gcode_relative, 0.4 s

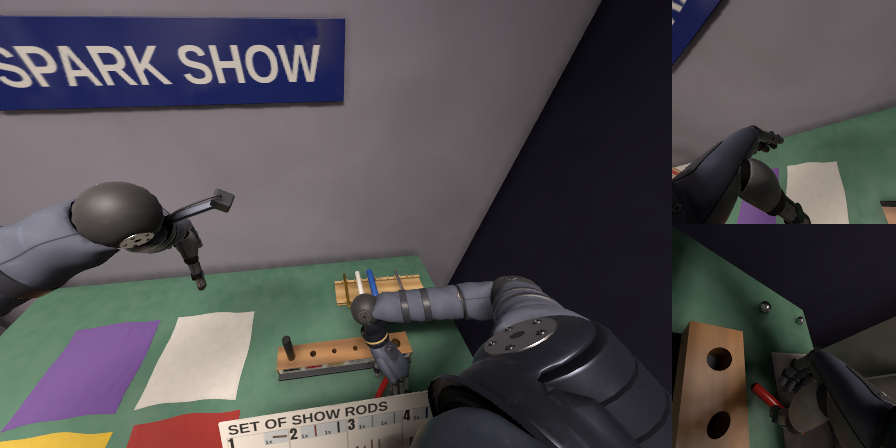R 221 -255 849, -11 26 -96, -91 -41 0, 28, tips 15 25 125, 21 69 125, 4 68 126, -12 69 122, -27 71 110. L 518 48 1204, 0 0 -100, -100 0 0, 96, tips 15 12 123, 21 -106 124, 4 -106 125, -13 -107 122, -28 -104 102. Base. Head -30 40. Camera 124 -43 1551, 66 -39 -64, -50 -86 0

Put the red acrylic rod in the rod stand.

T1 G91 G1 X-2.4 Y3.5 Z-26.3 A0.0 B0.0 C0.0 S28.5
